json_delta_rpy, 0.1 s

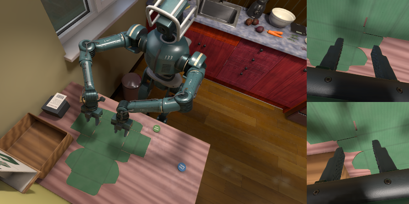R 602 -155 125, 30 4 -95, -18 98 -1, 50. L 567 32 133, 31 6 -95, -18 98 0, 50. Base. Camera 798 298 1047, -49 -20 -85, -52 85 9

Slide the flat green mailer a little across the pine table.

{"right": {"position": {"x": 0.7, "y": 1.1, "z": -11.8}}, "left": {"position": {"x": 0.6, "y": 0.5, "z": -12.7}}}
